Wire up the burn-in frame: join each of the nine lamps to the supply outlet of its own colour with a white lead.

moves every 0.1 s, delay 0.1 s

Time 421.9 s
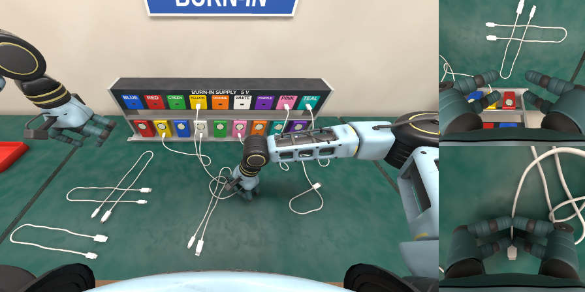C549 R519629305492599493436500577000t519493609i519507609m481507609r481492609e594549292 L413576319500600500400500501034t519525610i519475609m481475609r481525610e374537255 E500550

hold
R501496499i500496498
R501492499
R501486499
R501482499e503490498
R501480499t500503498i500495497m500496497r500504497e502489498
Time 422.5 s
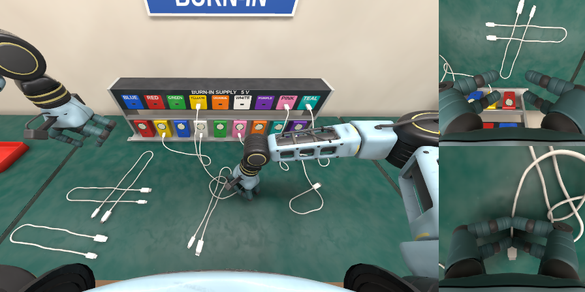C549 R519627305492599493436500577000t519494609i519506609m481506609r481494608e594548292 L413576319500600500400500501034t519525610i519475609m481475609r481525610e374537254 E500550

R500481499m500495497r500505497e503489498
R500486499t500504497i500494496m500494496r500506496
hold
Rt500505497i500493495m500493495r500507495
Rm500492494
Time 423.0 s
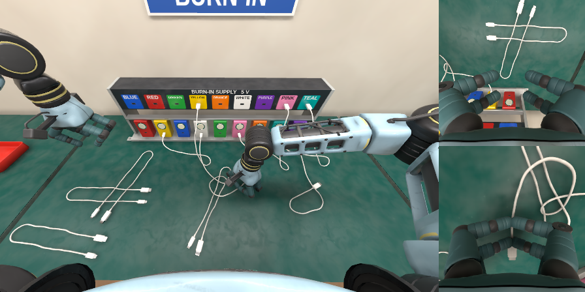C549 R519621305492599493436500577000t519494608i519506608m481506609r481494609e595545291 L413575319500600500400500501034t519525610i519475609m481475609r481525610e375537255 E500550

Rt500505496i500492494r500508494
Rt500505496m500491493r500509493
R501498500t500506496i500491493
R501489501500499501500t500506495i500490492m500490492r500510492
R501478504500497501500
R501465511499492501500t500507495i500489492m500489491r500511491
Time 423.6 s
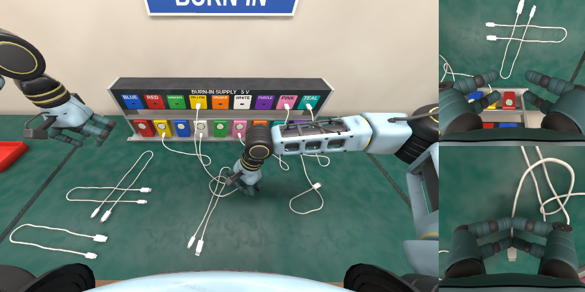C549 R519620305492599493436500577000t519495608i519505608m481506609r481494609e595544291 L413575319500600500400500501034t519525610i519475609m481475609r481525610e375537255 E500550

R502456520499486501500t500507495i500489491r500512491
R502450530499479501500t500507494m500488490r500512490
R503446538499473501500t500508494i500488490m500487489r500513489e490481503
R503445543498469501500
R503444546498468501500t500508493i500487489m500486488r500514488
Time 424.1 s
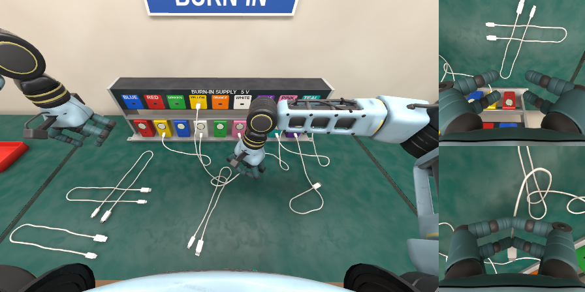C549 R520604314492599491422500563000t519495608i519505608m481506609r481494609e594539291 L413575319500600500400500501034t519525610i519475609m481475609r481525610e374537255 E500550

R502445547498467501500t500509493i500487488
R502447548499467501500i500486488m500485487r500514487
R503454553499468501500i500486487m500485486r500515486
R503463557499470501500t500509492i500485487m500484485
R503482554499477500500t500510492i500485486r500516485e453498515
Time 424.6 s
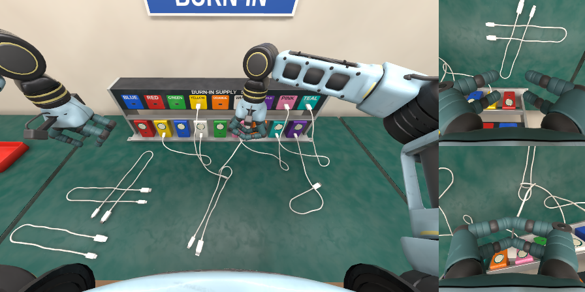C549 R521584333496599485403500524000t519495608i519505608m481506609r481494609e585534295 L413575319500600500400500501034t519525610i519475609m481475609r481525610e374537254 E500550

R502499548499485500500m500484484r500516484e456502512
R502510536500492499500t500510491i500484485m500483483r500517483
R502513525t500511491
R502511515i500483484m500482482r500518482
R502508508t500511490
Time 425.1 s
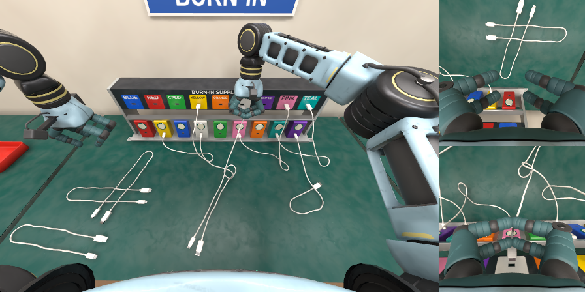C549 R522581350499598482400499503000t519495608i519505608m481506609r481494609e569534299 L413576318500600500400500501034t519525610i519475609m481475609r481525610e375537254 E500550

R501504504501500500500i500483483m500482481r500518481
Rt500512489i500482482m500481480r500519480
hold
Ri500482481m500481479r500519479
Rt500513489i500481481m500480479r500520479
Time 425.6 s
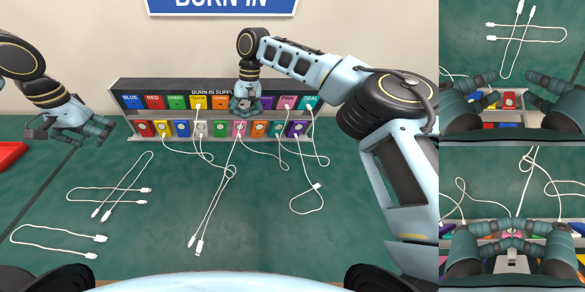C549 R522583353499599483400500502000t519496607i519505608m481505609r481495609e567535300 L413575318500600500400500501034t519525610i519475609m481475609r481525610e375537254 E500550

Rt500513488i500481480m500480478r500520478
Ri500481479m500480477
R501500501i500480479m500479477r500521477
R502501503t500513487i500480478m500479476r500521476
R502501505
R502502505
R501502505
R501502504
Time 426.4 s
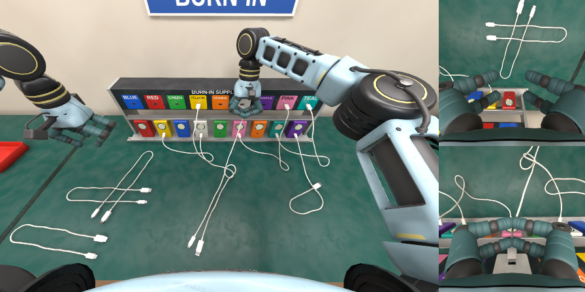C549 R522584354499598483400499502000t519496607i519504608m481505609r481495609e565536301 L413575318500600500400500501034t519525610i519475609m481475609r481525610e375537254 E500550

R501502504
R501501503
R501500503
R501499504
R502499506
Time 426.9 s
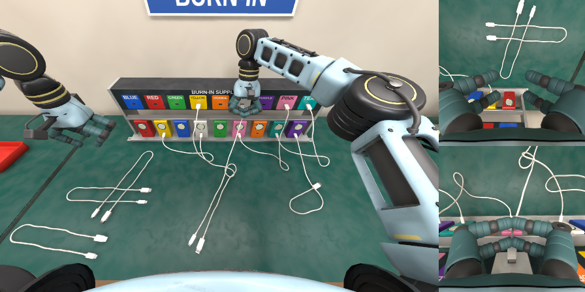C549 R522584356499598483400500502000t519496607i519504608m481505609r481495609e563537301 L413575319500600500400500501034t519525610i519475609m481475609r481525610e375537255 E500550

R502499507
R502499507
R501500507
R501500507
hold
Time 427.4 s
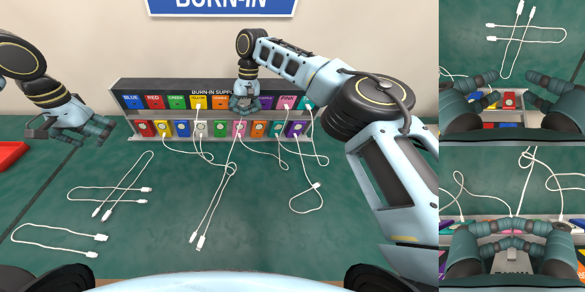C549 R522584358499598483400500502000t519496607i519504608m481505609r481494609e560537303 L413575319500600500400500501034t519525610i519475609m481475609r481525610e375537256 E500550

hold
hold
hold
hold
R502500502t500513488i500480479m500480477
R502500501t500506493i500488487m500487485r500514485
